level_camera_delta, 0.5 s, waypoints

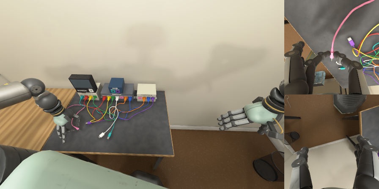R 414 426 197, 0 100 0, -97 0 26, 126, tips 0 -75 145, 23 74 147, 0 74 147, -23 74 147. L -405 613 284, 13 99 -9, 48 2 88, 6, tips 0 14 144, 23 -78 145, 0 -10 146, -23 -86 142. Base. Camera 701, 0 75 67, 100 0 0

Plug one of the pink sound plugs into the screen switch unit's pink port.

R499500500500500500500i500500500m500500500r500500500 L622485535498401499494t500485493i500500500m500523488r500498498 B500500500
